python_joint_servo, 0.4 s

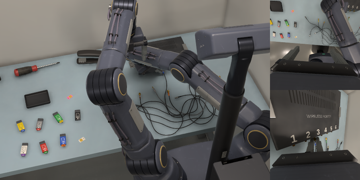R joints -38 86 -26 39 -28 84 37, 601 -12 34, 11 -64 -76, 0 -77 64, 7. L joints -23 8 -1 87 -18 93 22, 392 184 347, 0 0 -100, 0 -100 0, 110. Torso joints 535. Camera -687 410 1446, 64 -15 -75, -24 -97 -1
right.servo_j([-0.670, 1.508, -0.446, 0.682, -0.486, 1.472, 0.640])
right.gripper.move(0.007)
left.servo_j([-0.403, 0.132, -0.023, 1.524, -0.322, 1.618, 0.387])
left.gripper.move(0.110)
torso.move(0.535)

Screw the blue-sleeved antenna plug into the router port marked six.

right.servo_j([-0.683, 1.490, -0.446, 0.729, -0.486, 1.454, 0.654])
right.gripper.move(0.000)
